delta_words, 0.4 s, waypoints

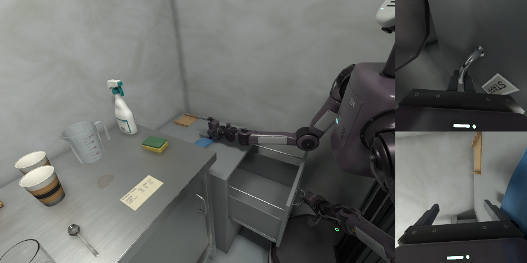R -38 601 995, -82 0 57, 0 100 0, 109. L 465 875 645, -15 58 80, -58 -71 40, 12. Base. Camera 1401, -5 54 84, 100 9 0

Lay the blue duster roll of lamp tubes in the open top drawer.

R left 25 down 3 away 33 tipaway 0 open 1 L down 1 near 1 tipaway 0 close 12 B500500500
